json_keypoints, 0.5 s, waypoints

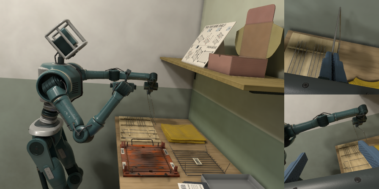R 418 -148 441, -2 100 -9, 100 1 -1, 110. L 642 443 283, -3 68 -73, 100 4 0, 3. Base. Camera 408 -1504 691, 9 97 -21, 99 -7 9
{"right": {"points": [419.4, -267.2, 452.7, 352.6, -148.7, 441.7, 482.6, -146.8, 441.1]}, "left": {"points": [645.9, 361.0, 371.4, 654.0, 443.0, 283.4, 630.6, 442.1, 283.5]}, "base": [0.0, 0.0, 0.000]}

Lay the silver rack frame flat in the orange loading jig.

{"right": {"points": [418.9, -267.2, 452.6, 352.2, -148.7, 441.6, 482.2, -146.8, 441.0]}, "left": {"points": [609.2, 314.1, 401.3, 638.5, 390.9, 313.3, 618.9, 396.0, 313.5]}}
